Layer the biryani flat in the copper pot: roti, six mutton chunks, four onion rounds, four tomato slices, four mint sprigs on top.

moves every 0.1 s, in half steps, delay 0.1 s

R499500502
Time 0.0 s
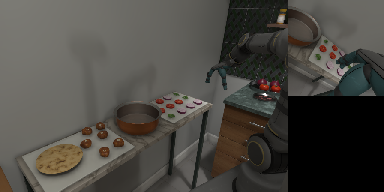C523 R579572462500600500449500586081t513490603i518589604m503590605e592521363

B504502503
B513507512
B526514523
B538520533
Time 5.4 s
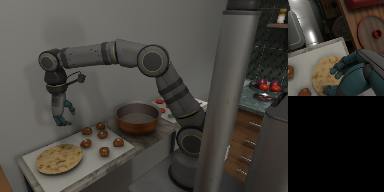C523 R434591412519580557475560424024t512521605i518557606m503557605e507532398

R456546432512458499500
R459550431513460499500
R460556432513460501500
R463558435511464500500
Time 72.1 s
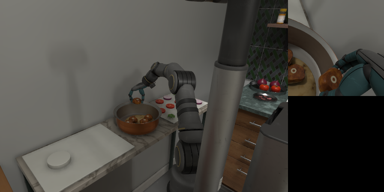C523 R492616512499600500403499524044t513509605i518567605m503565605e536561432

hold
R500500500
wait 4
R498500499
hold
hold
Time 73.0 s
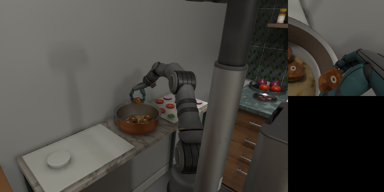C523 R492617512499600500403499525044t513509605i518567605m503565605e536561432

hold
R500512500
R500528500t499506500m501498500
R500558500
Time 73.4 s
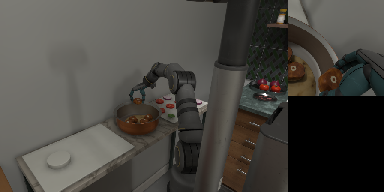C523 R492618512499600501403499525044t513509605i518567605m503565605e536561432

R500580500
R500586500
R500576500
R500556500
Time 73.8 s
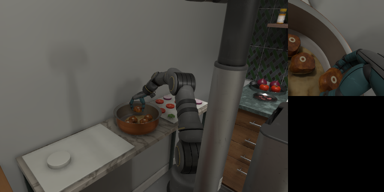C523 R492632512499600500403499525044t512510605i518567605m503566606e536563435

R500538500t500504500i500498500
R500520500t500501500i500499500m500499500
Rt500499500i500501500m500501500
Rt500499500m500502500
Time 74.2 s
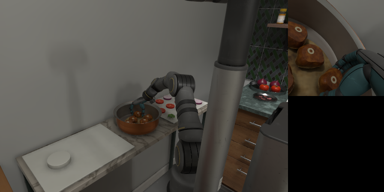C523 R492638512499600500403499525045t512509605i518567605m503566606e537566437

Rt500498500i500502500m500502500
Rt500498500i500503500m500503500
Rt500497500i500503500m500503500
Rt500498500i500503500m500504500
